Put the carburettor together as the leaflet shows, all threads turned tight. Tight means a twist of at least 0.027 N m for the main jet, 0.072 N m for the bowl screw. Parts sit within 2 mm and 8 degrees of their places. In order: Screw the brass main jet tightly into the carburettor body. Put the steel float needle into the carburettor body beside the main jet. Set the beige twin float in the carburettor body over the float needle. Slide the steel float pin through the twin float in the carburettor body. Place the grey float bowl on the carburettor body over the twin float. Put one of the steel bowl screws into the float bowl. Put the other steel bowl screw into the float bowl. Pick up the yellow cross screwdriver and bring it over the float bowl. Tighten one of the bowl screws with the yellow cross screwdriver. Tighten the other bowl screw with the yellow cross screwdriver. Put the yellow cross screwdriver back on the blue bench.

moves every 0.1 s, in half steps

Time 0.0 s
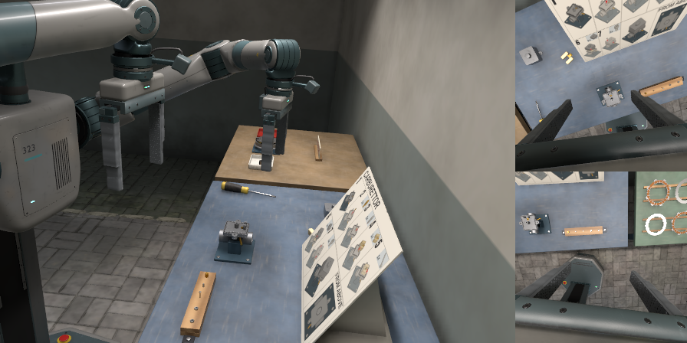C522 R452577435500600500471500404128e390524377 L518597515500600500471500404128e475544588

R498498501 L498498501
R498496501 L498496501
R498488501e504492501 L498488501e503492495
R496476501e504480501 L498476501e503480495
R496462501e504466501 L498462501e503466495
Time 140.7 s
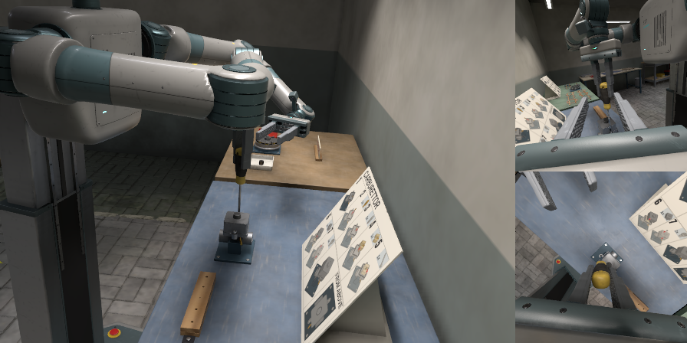C522 R497604523500600500561500421033e494539437 L515593551455503411411499545056e488549660

R496500499498364501500
R496506499500402500500
R496510499500452500500
R498510499500522500500
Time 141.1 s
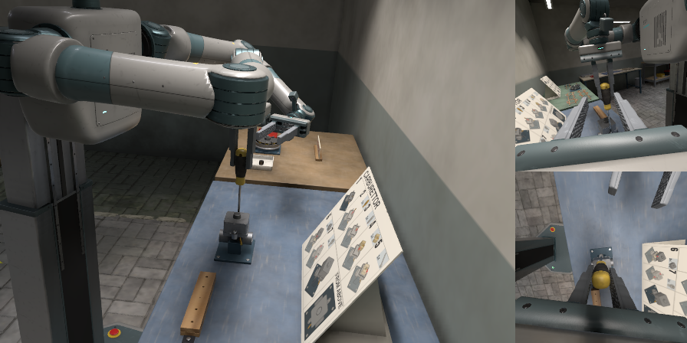C522 R497604523500600500594500467033e494539438 L515593551455503411411499545056e488549660

R499506498500582500500
R499502498500622500500
R499502496500642500500
R499502496500650500500
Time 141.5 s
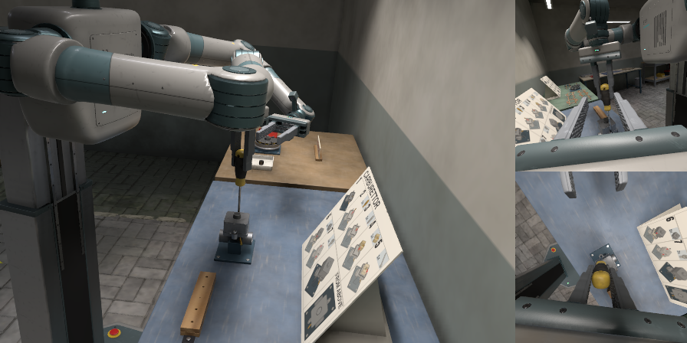C522 R497605523500600500566500425033e494540438 L515593551455503411411499545056e488549660

R499502496500652500500
R497502497500652500500
R497502497500652500500
R497502497500652500500
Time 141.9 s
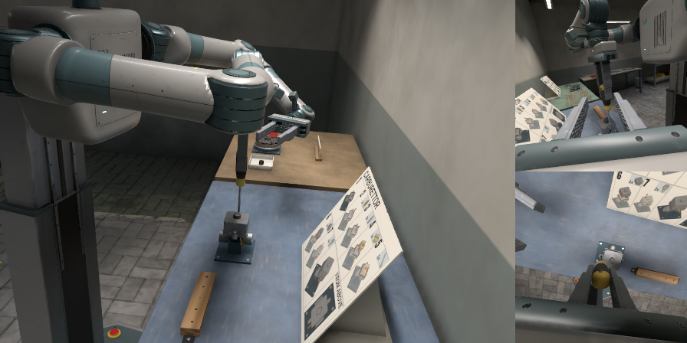C522 R497605523500600500489500401033e494541438 L515593551455503411411499545056e488549660

R497502497500652500500
R496502495500652500500
R496502495500652500500
R494502495500652500500
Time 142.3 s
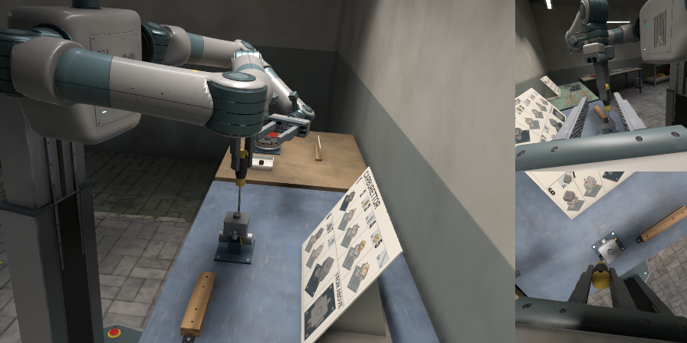C522 R497605522500600500419500441033e493542437 L515593551455503411411499545056e488549660

R495502497500652500500
R495502497500652500500
R495502497500654500500
R495502497500654500500
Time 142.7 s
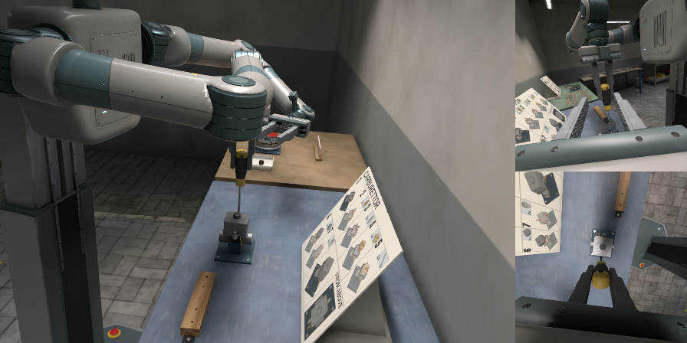C522 R497605522500600500402500521033e493544437 L515593551455503411411499545056e488549660

R495502497500652500500
R496502499500652500500
R496502499500650500500
R496502499500640500500e498526509
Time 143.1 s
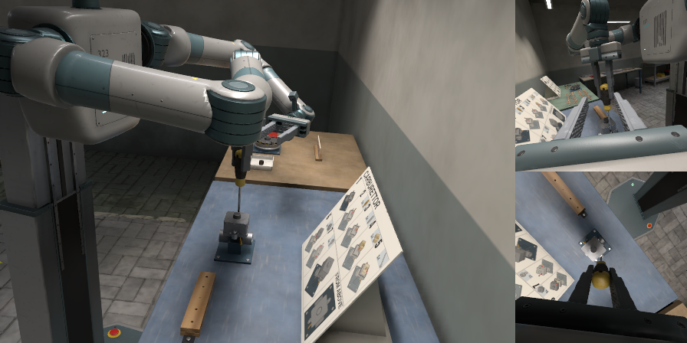C522 R497605522500600500450500586033e493546438 L515593551455503411411499545056e488549660

R496502499500628500500
R496502499500618500500e500508506
R496500499500608500500e502480501
R496494499500578500500
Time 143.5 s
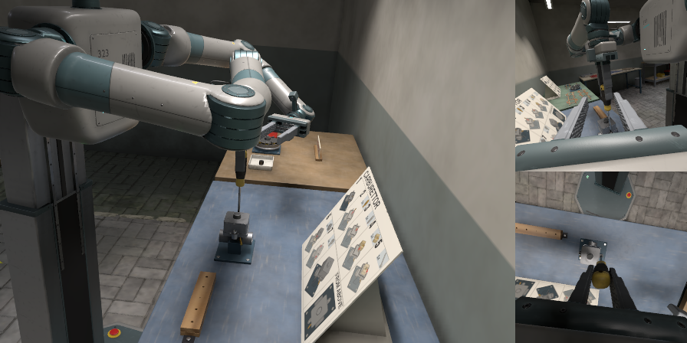C522 R497605522500600500514500599033e493547438 L515593551455503411411499545056e488549660

R498488499500538500500
R498486499500476500500
R498488499500420500500
R498492499500382500500
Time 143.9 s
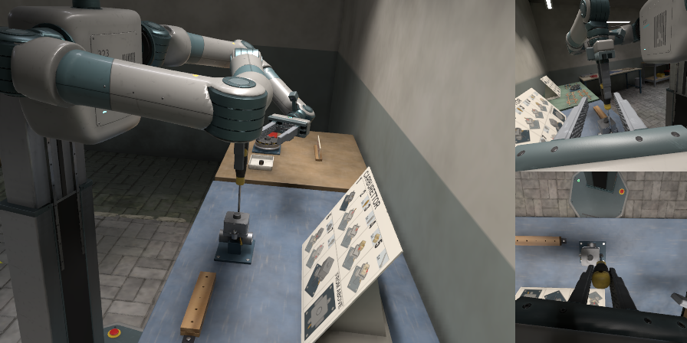C522 R497604522500600500515500599033e493544438 L515593551455503411411499545056e488549660

R497496497500366500500
R497496497500360500500
R499498496500358500500
R499498496500358500500
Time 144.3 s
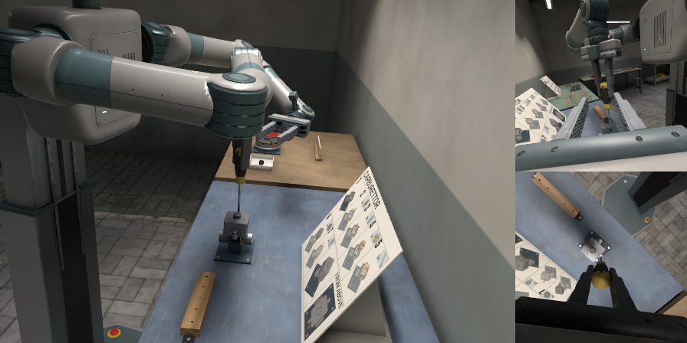C522 R497604522500600500451500587033e493542438 L515593551455503411411499545056e488549660

R499498496500356500500
R499498498500356500500
R499498498500356500500
R498498499500356500500
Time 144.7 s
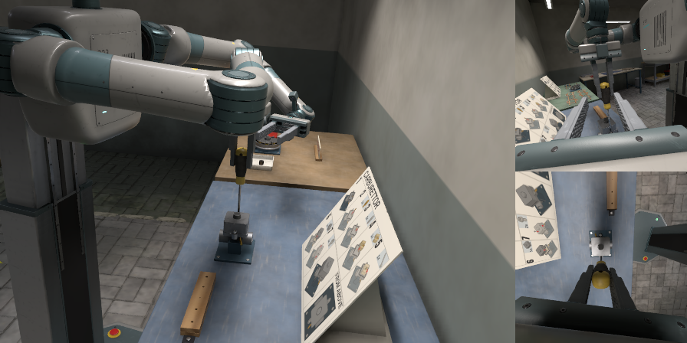C522 R497604522500600500403500526033e493541437 L515593551455503411411499545056e488549660

R498498501500356500500
R498498501500356500500
R498498501500356500500
R498498499500358500500
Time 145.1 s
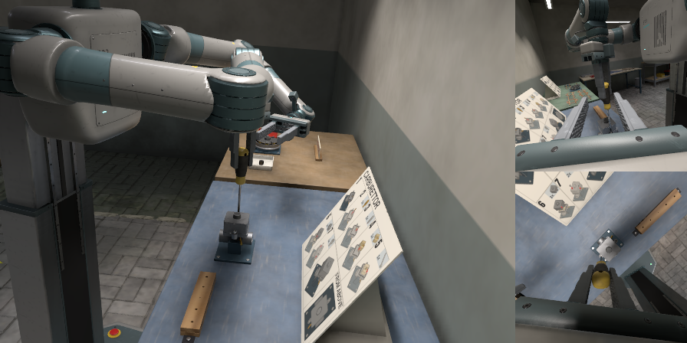C522 R497604522500600500419500441033e494540437 L515593551455503411411499545056e488549660

R498496499500358500500
R498496499500356500500
R498498501500356500500
R498498501500356500500
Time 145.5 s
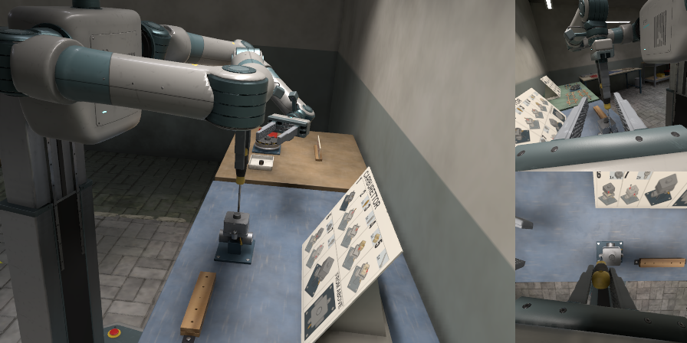C522 R497604522500600500486500401033e494539437 L515593551455503411411499545056e488549660

R496498501499356498500
R496498501499356498500
R496498499500356500500
R496500499500356500500
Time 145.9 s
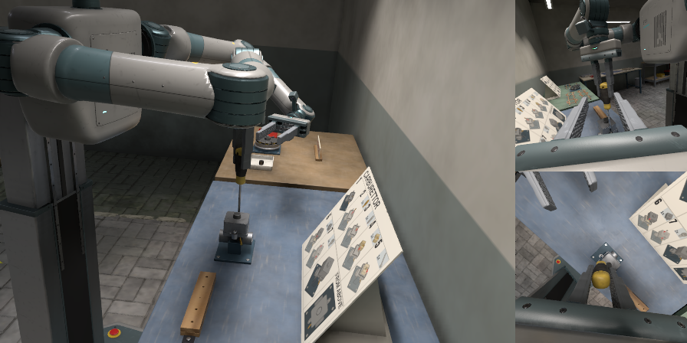C522 R497604523500600500561500421033e494538438 L515593551455503411411499545056e488549660

R496502499500364500500
R496506499500402500500
R498510499499444498500
R498508499
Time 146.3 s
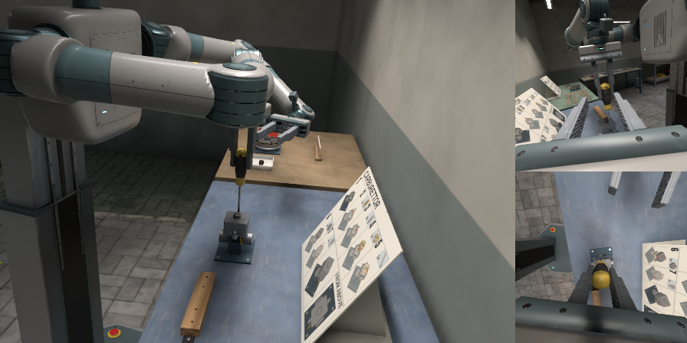C522 R497605523500600500594500467033e494538438 L515593551455503411411499545056e488549660

hold
R498502499500498500500
hold
hold
hold
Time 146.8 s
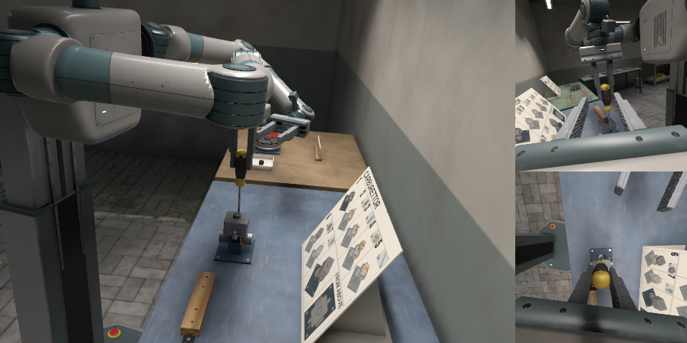C522 R497605523500600500596500473033e494539438 L515593551455503411411499545056e488549660

R498502499500546500500
R498502499500592500500
R499502496500630500500
R499502496500644500500
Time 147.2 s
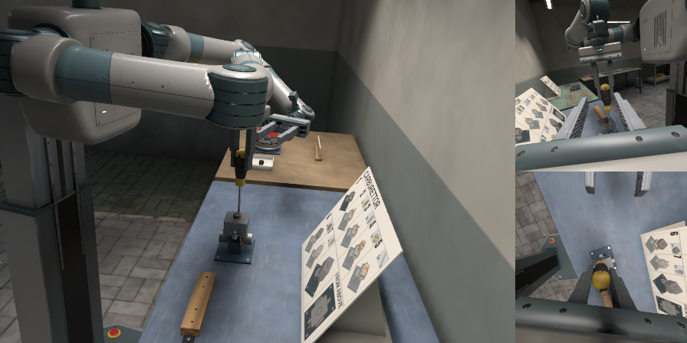C522 R497605523500600500579500439033e494539438 L515593551455503411411499545056e488549660

R499502496500650500500
R499502496500652500500
R497502497500652500500
R497502497500652500500
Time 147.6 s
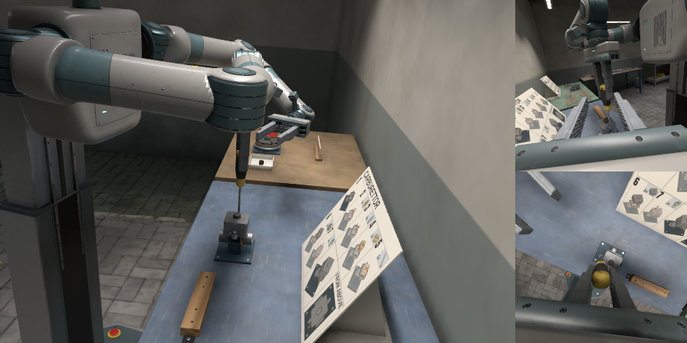C522 R497605523500600500510500400033e494540438 L515593551455503411411499545056e488549660

R497502497500652500500
R496502495500652500500
R496502495500652500500
R494502495500652500500
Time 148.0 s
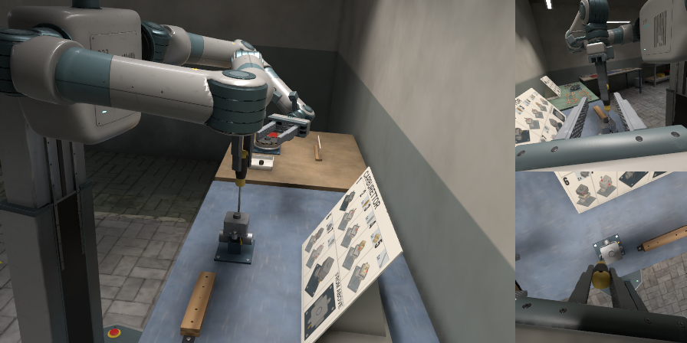C522 R497605522500600500433500426033e494542437 L515593551455503411411499545056e488549660

R495502497500654500500
R495502497500652500500
R495502497500648500500
R495502497500642500500
